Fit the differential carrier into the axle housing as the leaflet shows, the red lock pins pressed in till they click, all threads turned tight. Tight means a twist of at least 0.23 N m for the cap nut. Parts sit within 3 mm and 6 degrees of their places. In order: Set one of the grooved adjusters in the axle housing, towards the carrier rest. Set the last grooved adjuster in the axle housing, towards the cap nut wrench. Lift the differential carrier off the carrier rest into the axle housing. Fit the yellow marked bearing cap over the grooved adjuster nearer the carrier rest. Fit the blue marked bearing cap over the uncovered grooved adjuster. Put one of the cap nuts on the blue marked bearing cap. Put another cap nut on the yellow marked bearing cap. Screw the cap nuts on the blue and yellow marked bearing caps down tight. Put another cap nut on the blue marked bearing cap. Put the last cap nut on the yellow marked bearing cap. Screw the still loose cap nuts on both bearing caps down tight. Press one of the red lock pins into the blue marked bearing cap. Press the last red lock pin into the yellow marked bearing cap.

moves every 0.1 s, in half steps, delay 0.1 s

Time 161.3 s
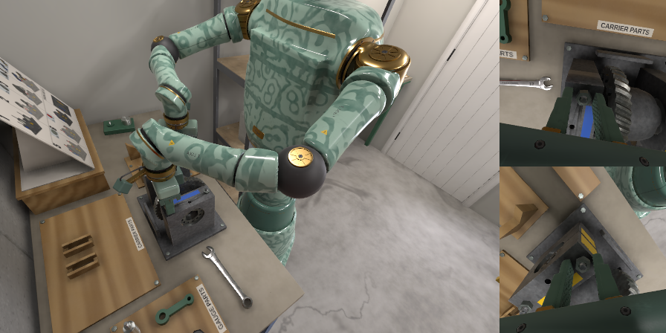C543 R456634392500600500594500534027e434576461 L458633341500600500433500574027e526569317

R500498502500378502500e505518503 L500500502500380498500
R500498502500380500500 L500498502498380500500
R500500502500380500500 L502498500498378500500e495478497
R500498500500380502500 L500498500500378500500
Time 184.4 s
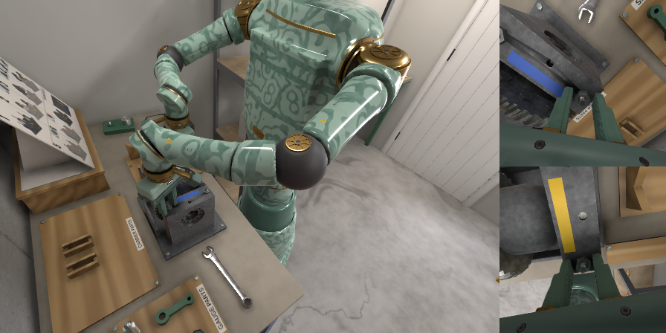C543 R456635392500600500421500561027e437583462 L457634341500600500473500404027e524563317

R500500500500380500500e510518502 L502498500500378500500
R502500500500378502500 L500498502500380500500
R502500502500378500500 L500498500500380498500
R500498502500380500500 L500498500500380498500
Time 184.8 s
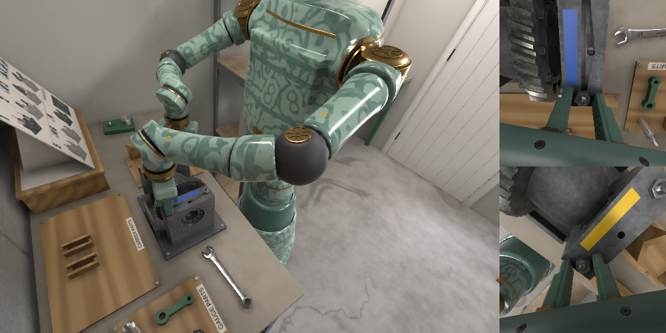C543 R456635392500600500402500478027e439586462 L457634341500600500557500418027e523560317

R500500500500382500500e512518502 L500500500500380500500
R500500500498410500500 L500498500500410500500
R500500500500456500500 L502498502500456500500
hold
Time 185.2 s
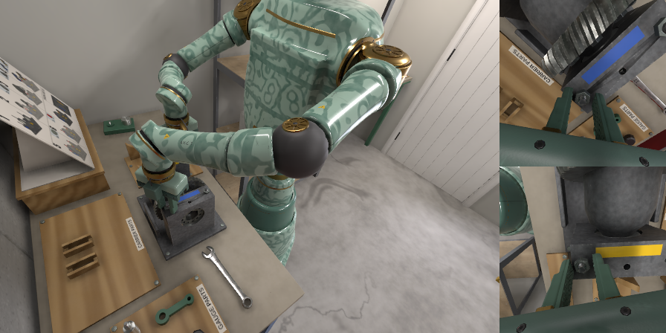C543 R456635392500600500433500425027e440589462 L457634341500600500594500467027e522557317

R502498500
R502498500500500500473 L500500500500502500473
hold
L502500500
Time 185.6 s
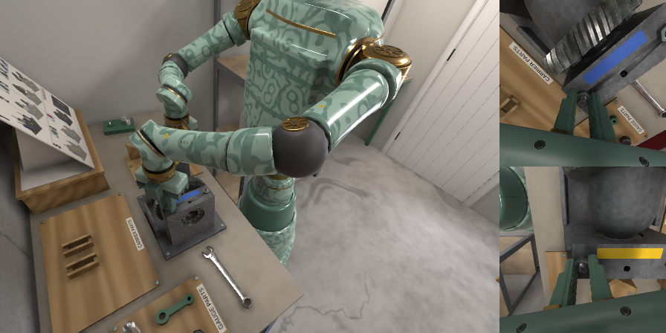C543 R456635392500600500434500425016e440589462 L457634341500600500594500467016e522557317

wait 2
R500500500500532502500 L502500500500530500500
R500500500500578500500 L502500500500578500500
R500500500500610500500 L502500500500610500500
R500500500500620500500e494490501 L502500500502620500500
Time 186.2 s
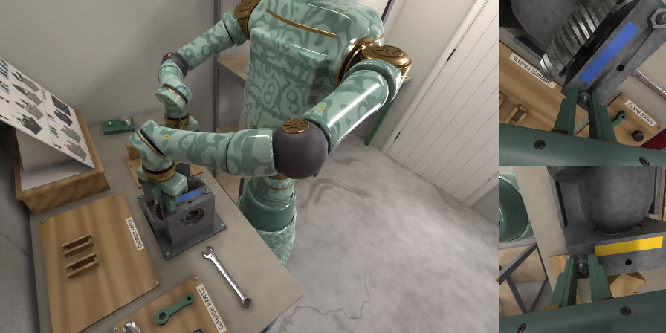C543 R456635392500600500412500453016e439587462 L457634341500600500577500436016e523559317

R500500500500620500500 L502500500502620500500
R500500500500620500500 L502500500500620502500
R500500500500622500500 L502500500500620502500e504512499
R500500500500620500500 L502500500500620500500
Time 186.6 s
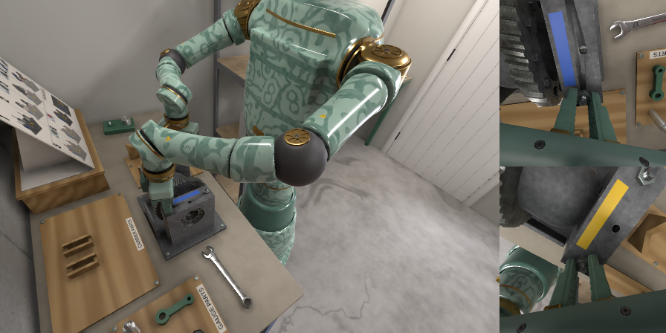C543 R456635392500600500407500537016e437584462 L457634341500600500501500400016e524563317

R500500500500620500500 L504500501500622500500
R500500500500620500500e495490497 L504500501500622500500
R500500500500622500500 L504500501500620500500
R500500500500622500500 L504500499500620500500
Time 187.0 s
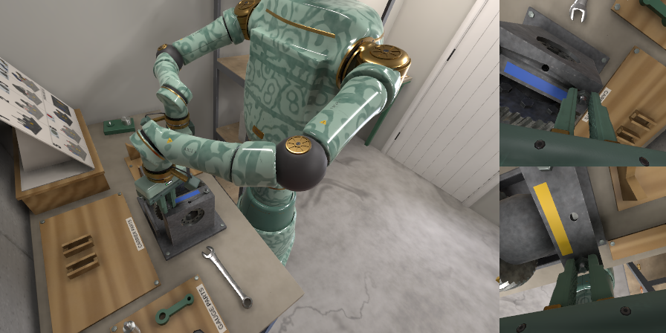C543 R456635392500600500469500595016e436581462 L457634341500600500424500435016e525566317

R500500498500620498500 L504500499500620500500
R500500498500620498500 L504500499500620500500
R500500498500620500500e496490499 L504500501500620500500
R500500498500620500500 L504500501500622500500
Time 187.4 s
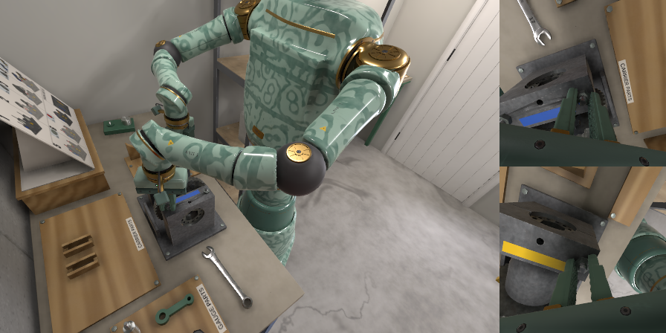C543 R456635392500600500553500585016e434578461 L457634341500600500401500516016e525569318

R500500498500620500500 L504500501500622500500
R500498498500622500500 L504500501500620500500
R500498498500622500500 L504502501500620500500
R500498498500620498500e496490497 L504502501502620500500
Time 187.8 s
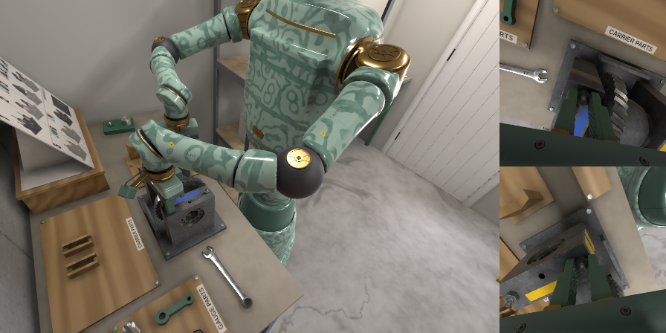C543 R456635392500600500599500514016e433575461 L457634341500600500449500586016e526572319

R500498498500620498500 L504502501502620500500
R500498498500622500500 L504502501500622500500
R502500500500480500500 L500500500500480500500
hold
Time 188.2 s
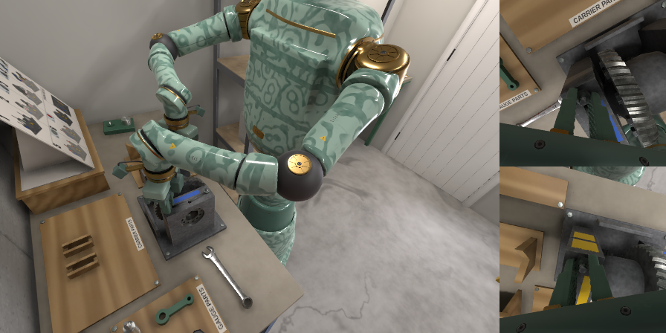C543 R456635392500600501581500441017e433573460 L457634341500600499523501597017e526574319

L500498500
R502500500500496500500
hold
R502500500500500500500 L500498500500502500500
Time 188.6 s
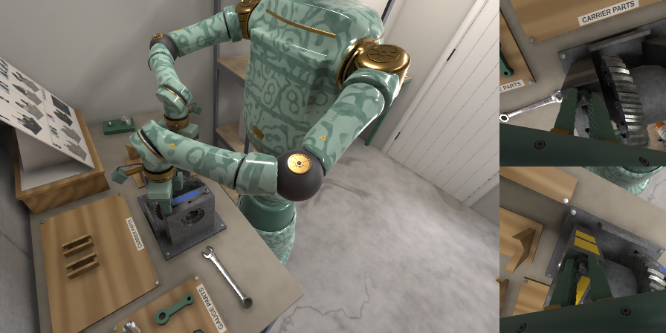C543 R456635392500600501595500469016e433573460 L457634341500600500491500600016e526574319

R502500500500508500500 L500498500500510500500
R502500500500516500500 L500498500500518500500
R502500500500514500500
L502498500500508500500
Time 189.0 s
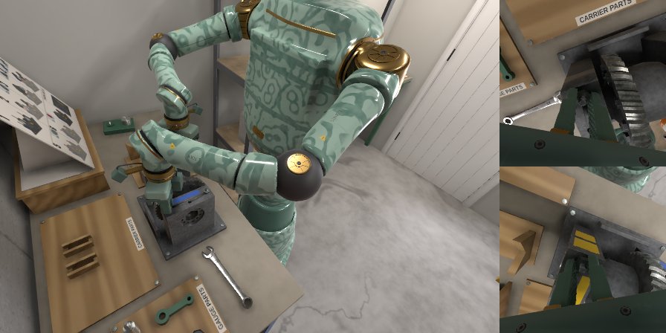C543 R456635392500600501593500464016e433573460 L457634341500600500498500600016e526574319

hold
hold
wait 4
R502500500500504500511 L502498500500504500511
hold
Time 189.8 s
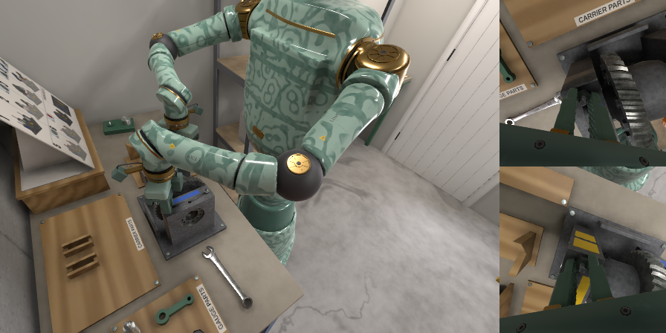C543 R456635392500600501593500463016e433573460 L457634341500600500499500600017e526574319

hold
hold
R496480507 L505478495
R490444518 L511442484
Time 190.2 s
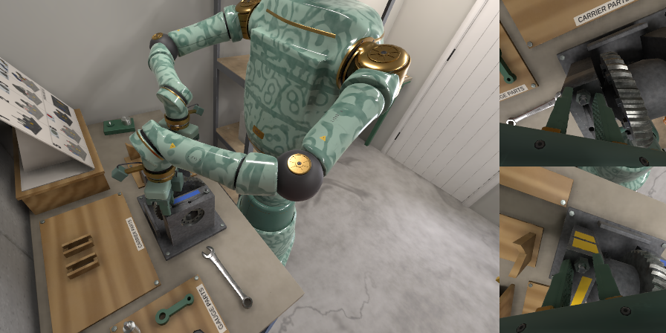C543 R456635392500600501592500461027e432572461 L457634341500600500500500600027e527573319

R477432544502494498500 L522424462501496506500
R459452580505486497500e484468578 L540434435499490514500
R447480601515462497500e491484586 L552458417496476530500
R447502610529430496500e498492561 L553476411491458553500
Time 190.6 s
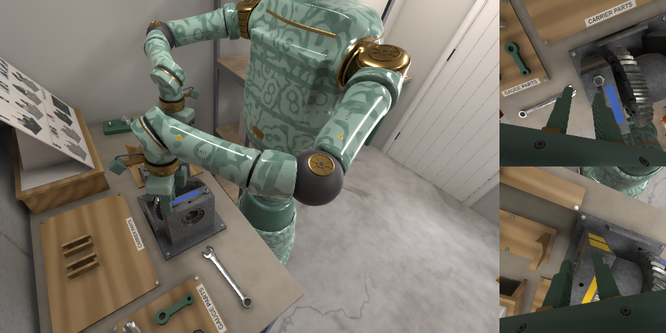C543 R450624404501600503595500468027e429565474 L463620331492600499495501600027e540568307

R454522607541408498500 L553486409484446568500
R460538604546398505500 L555486409477442573500
R467554601544396513500 L548486422474450566500
R476568599541396521500 L537488440473458552500
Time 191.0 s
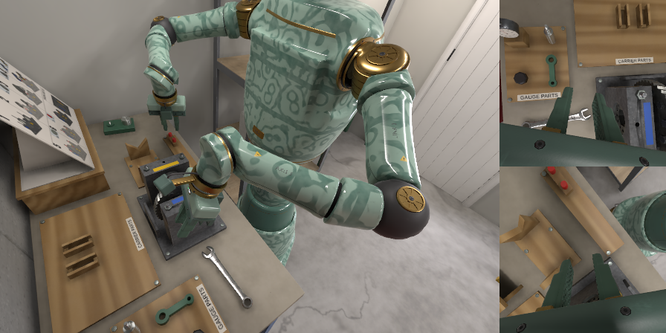C543 R440629426489595528595501533027e430567481 L475617312452584477458501591027e572572301

R483580594537398528500 L524492460481472533500
R490586588532398533500 L510496482491486516500
R493582582525402536500
R497574575517408538500e534528574
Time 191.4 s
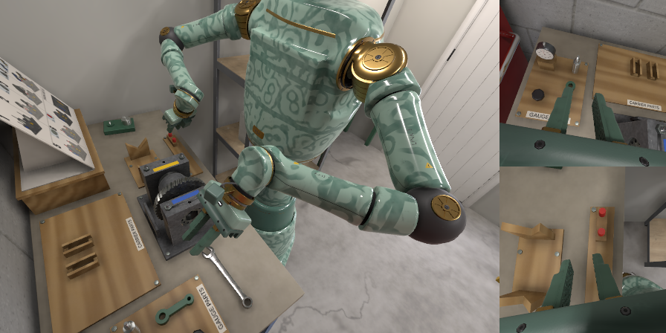C543 R437646444449582528549500587027e436579493 L479615305441569459443500582027e579574302

R499566565509418535500e523506560
R500554551505432527500e520500551
R501538537502452519500e520502543
R502518521500474510500
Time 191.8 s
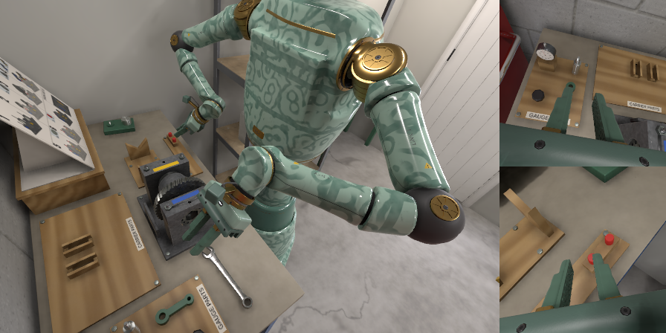C543 R436659457425566498497499600027e441580504 L478615305441569459443500582027e579574302

hold
R500500500
hold
hold
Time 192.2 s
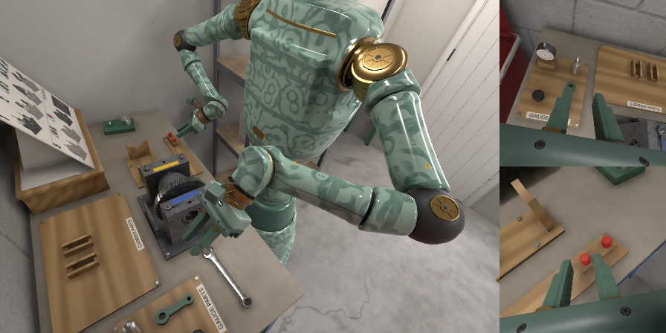C543 R436660458424564493490500599027e441580505 L478616305441569459443500582027e579574302

hold
L500500502
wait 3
R487518502e504506501
R475536501e506512499
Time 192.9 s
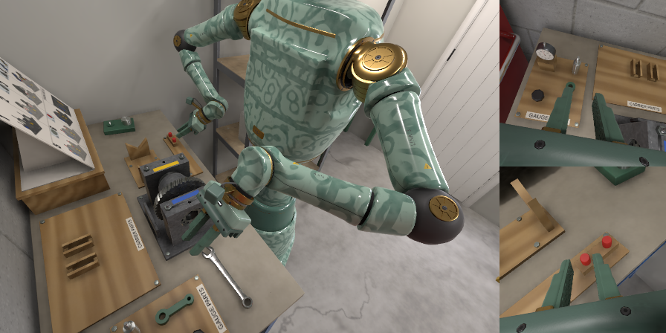C543 R436661458424564493490500600027e442580505 L478616306441569459443500582027e578574302

R471540500e503512495
R476530499498502498500
R486516499
R496504499500500500500
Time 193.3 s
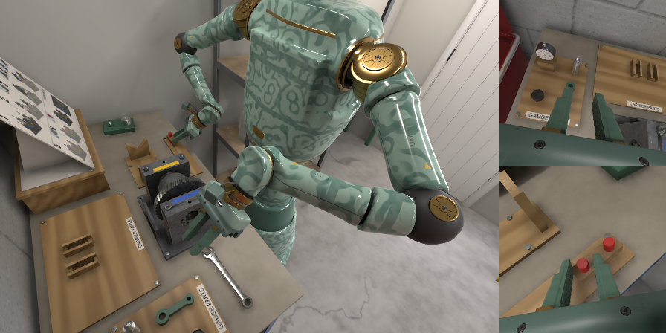C543 R430668458424565493491500600027e442582504 L478616306441569459443500582027e578574302

hold
hold
R500498500500500500473
hold
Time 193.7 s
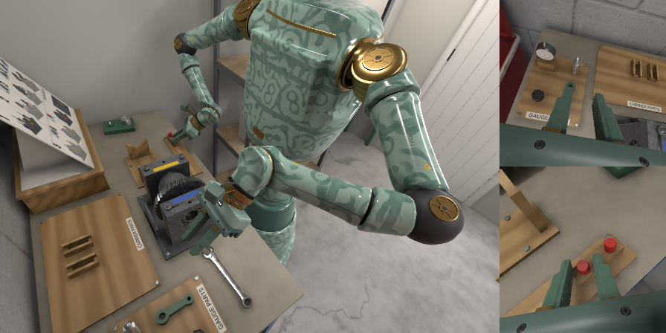C543 R430668458424564493491500600027e442582503 L478616306441569459443500582027e578574302

hold
hold
R500494500
R501460494500498500500
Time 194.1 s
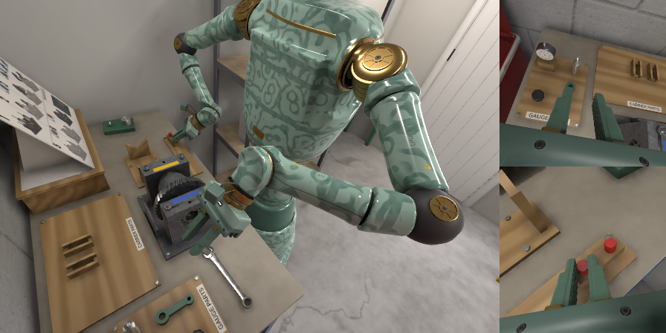C543 R430668458424564493491500600014e442582504 L478616306441569459443500582027e578574302

R501422484500496500500
R504398458500488500500
R506390432500482500500e483458503
R505398407500480502500e475470474
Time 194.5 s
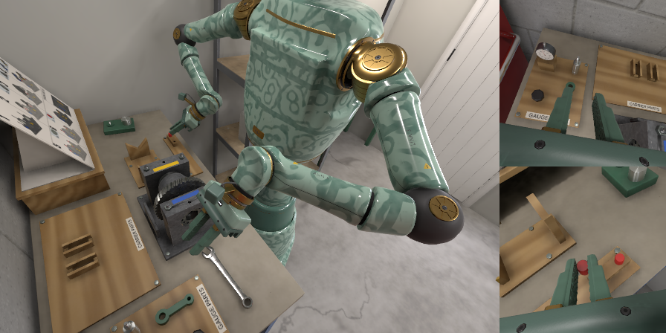C543 R431649450425565487483500599014e440573508 L478616306441569459443500582027e578574302

R502410390500478502500
R502418382500478500500
R504420380500478500500
R516424383498478500500
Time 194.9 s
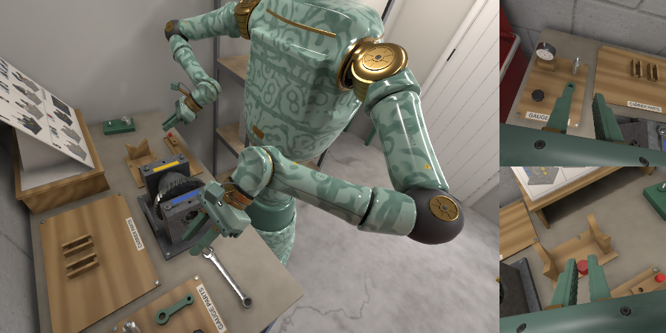C543 R431633430427565478470500595014e435571500 L478616306441569459443500582027e578574302

R528432383498478500500e476492407
R542448382500478500500e483498392
R553464380500478500500e493506382
R563478380498478500500e506512381
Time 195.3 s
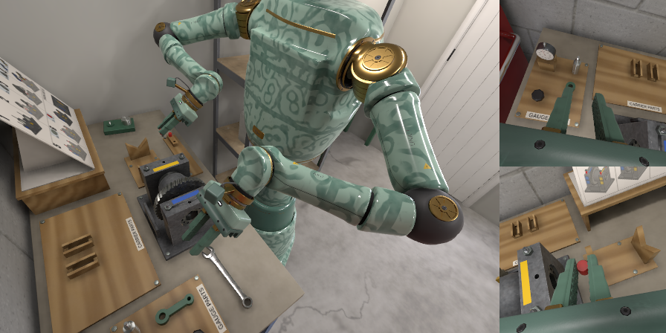C543 R439620401432565465454500589014e430570474 L478616305441569459443500582027e578574302

R569488381498478500500
R571492380498478500500
R571496380500478500500
R569496381500478500500
